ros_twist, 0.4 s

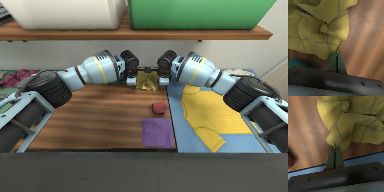R 607 -103 799, 9 2 -100, 99 4 10, 2. L 605 64 799, 9 -2 -100, -100 3 -9, 2. Base. Head 0 54. Camera 197 0 1271, 58 0 -81, 0 -100 0

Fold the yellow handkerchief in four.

right_twist: {linear: {x: -0.058, y: -0.004, z: 0.067}, angular: {x: 0.15, y: -0.46, z: -0.12}}
right_gripper: {position: 0.000}
left_twist: {linear: {x: -0.049, y: 0.006, z: 0.070}, angular: {x: -0.12, y: -0.47, z: 0.11}}
left_gripper: {position: 0.000}
cmd_vel: {linear: {x: 0.000, y: 0.000}, angular: {z: 0.000}}
head: {pan: 0.00, tilt: 0.00}
